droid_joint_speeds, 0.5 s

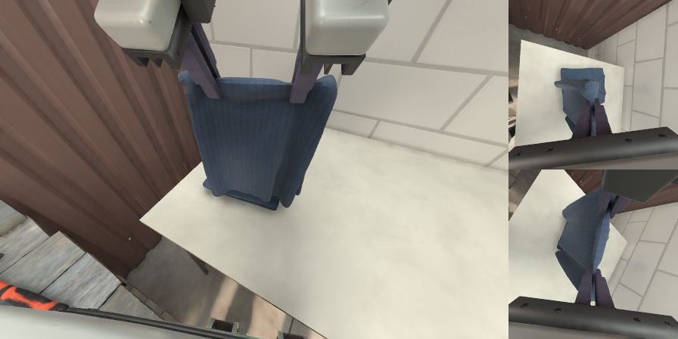R joints 128 19 -82 104 -85 96 -8, 443 -20 394, 58 4 -82, 81 7 58, 8. L joints 131 38 -85 114 98 -94 -17, 445 124 393, 58 -3 -82, 81 -6 58, 9. Torso joints 333. Base. Head 8 46. Camera 150 12 503, 69 10 -72, 14 -99 0

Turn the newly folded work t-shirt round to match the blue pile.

[0.00, 0.00, 0.00, 0.00, 0.00, 0.00, 0.00, 0.97, 0.00, -0.01, 0.00, 0.00, 0.00, 0.00, 0.00, 0.97, 0.000, 0.000, 0.000, -0.349, 0.00, 0.00]
